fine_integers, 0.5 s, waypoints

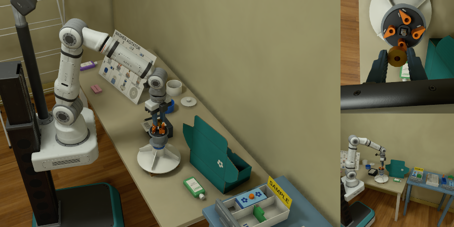R 449 -178 280, 1 0 -100, 88 48 1, 29. Base. Camera 198 -1514 1409, 17 76 -62, 98 -21 1
44889,-17760,28000,16045,26943,92,2857,0,0,0

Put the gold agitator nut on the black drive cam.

45227,-15368,26959,10614,29512,56,1792,-8,0,0
